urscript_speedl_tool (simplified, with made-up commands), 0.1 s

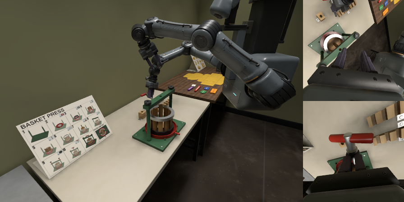R -21 500 1117, -18 97 -18, 72 25 65, 14. L 21 198 910, 43 85 30, 87 -48 12, 44. Base. Camera 664, -1 44 90, 100 2 0

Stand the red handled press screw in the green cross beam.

right: speedl(in_tool([-0.074, -0.044, -0.109, 0.20, 0.04, -0.73]), a=5)
right: rq_move(255)
left: speedl(in_tool([0.103, 0.069, 0.014, -0.28, 0.13, -0.10]), a=5)
left: rq_move(137)
set_base([0.000, 0.000, 0.00])
